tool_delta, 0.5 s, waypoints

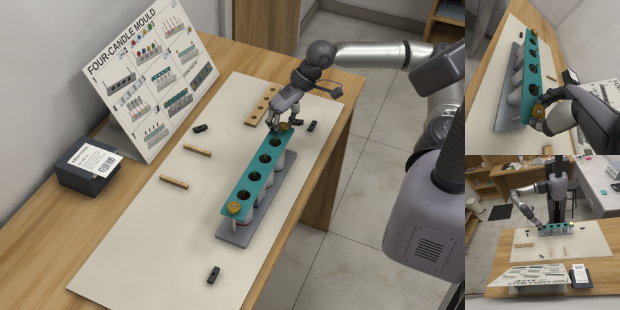R 128 944 1004, 1 100 0, -89 1 -45, 21, tips 12 23 104, 21 56 105, 6 57 105, -9 34 53. Base. Camera 1063, 0 72 69, 100 0 0

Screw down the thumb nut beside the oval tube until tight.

R500501499499501638485t504526490i497487496m499486495r500501496 B500500500
